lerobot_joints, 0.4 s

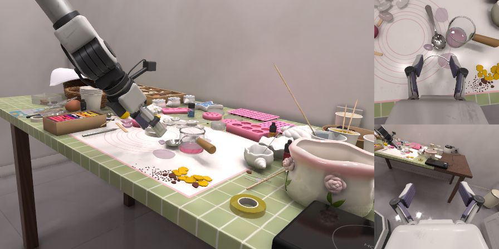R joints 139 50 97 61 -55 28, 609 -354 1007, 56 82 -14, 82 -53 19, 96. L joints 120 35 82 59 20 116, 671 593 812, 52 41 -76, 61 -79 -1, 61. Torso joints 579. Camera 721 -111 1012, 5 96 -26, 100 -4 5
{"right_j1.pos": 138.9, "right_j2.pos": 50.3, "right_j3.pos": 97.2, "right_j4.pos": 61.4, "right_j5.pos": -55.3, "right_j6.pos": 27.7, "right_grip.pos": 100, "left_j1.pos": 119.6, "left_j2.pos": 34.9, "left_j3.pos": 82.3, "left_j4.pos": 59.0, "left_j5.pos": 19.5, "left_j6.pos": 116.1, "left_grip.pos": 63, "t1.pos": 578.6}

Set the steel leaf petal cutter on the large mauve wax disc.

{"right_j1.pos": 139.1, "right_j2.pos": 50.5, "right_j3.pos": 97.3, "right_j4.pos": 61.3, "right_j5.pos": -55.2, "right_j6.pos": 27.8, "right_grip.pos": 100, "left_j1.pos": 114.6, "left_j2.pos": 30.1, "left_j3.pos": 77.3, "left_j4.pos": 59.4, "left_j5.pos": 15.7, "left_j6.pos": 118.8, "left_grip.pos": 58, "t1.pos": 578.6}
